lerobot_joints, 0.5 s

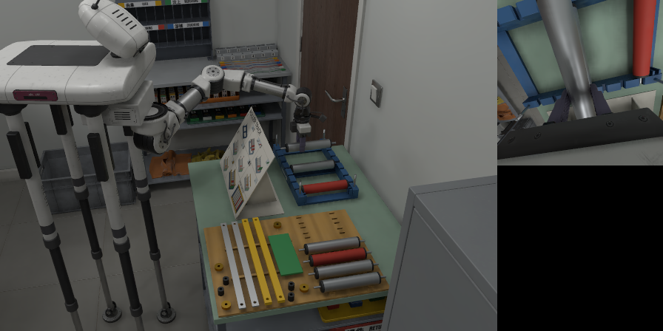R joints -65 107 107 77 -111 -78 -22, 774 286 143, -1 0 -100, 26 -97 0, 37. Torso joints 674. Base. Camera 705 -1463 1169, -7 84 -54, 100 7 -2
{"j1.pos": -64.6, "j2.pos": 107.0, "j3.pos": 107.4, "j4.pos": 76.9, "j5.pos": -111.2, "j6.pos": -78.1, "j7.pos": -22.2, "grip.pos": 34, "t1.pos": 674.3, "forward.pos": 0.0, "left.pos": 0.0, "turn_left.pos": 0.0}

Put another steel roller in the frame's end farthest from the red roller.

{"j1.pos": -66.6, "j2.pos": 101.4, "j3.pos": 109.1, "j4.pos": 61.1, "j5.pos": -109.3, "j6.pos": -79.0, "j7.pos": -6.2, "grip.pos": 25, "t1.pos": 673.6, "forward.pos": 0.0, "left.pos": 0.1, "turn_left.pos": 0.0}
